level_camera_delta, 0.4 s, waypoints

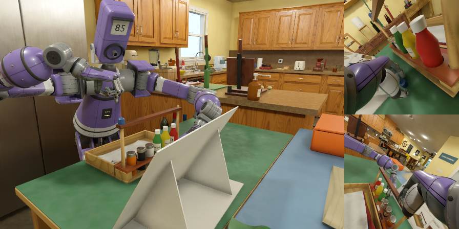R -192 156 768, 30 94 14, 95 -31 8, 0, tips 21 44 80, 17 46 124, 6 44 75, -10 41 66. L 53 407 827, -6 100 -4, 80 7 59, 34, tips 15 -22 125, 24 -71 125, 6 -71 125, -10 -40 66. Base. Camera 424, 0 26 97, 100 -1 0

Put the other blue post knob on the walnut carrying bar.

R500500500t500500500i500501501m500500500r500500500 L500500500500500500484t500491500i500509500m500509500r500500500 B500500500
